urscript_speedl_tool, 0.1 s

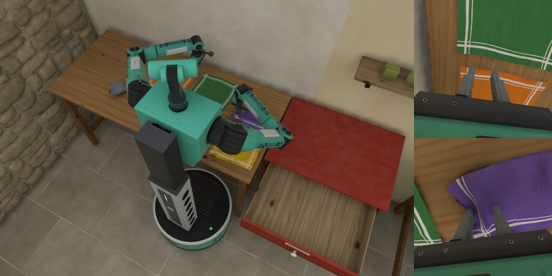R 154 1572 1146, 0 100 0, 86 0 -52, 33. L -104 1465 1438, 1 100 0, -47 1 -88, 28. Base. Camera 2385, -3 85 52, 100 4 0

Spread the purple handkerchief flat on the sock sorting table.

speedl(in_tool([-0.004, 0.012, 0.000, -0.03, 0.02, 0.00]), a=5) # right
rq_move(187) # right
speedl(in_tool([0.000, 0.000, 0.000, 0.00, 0.00, 0.00]), a=5) # left
rq_move(190) # left
set_base([0.000, 0.000, 0.00])
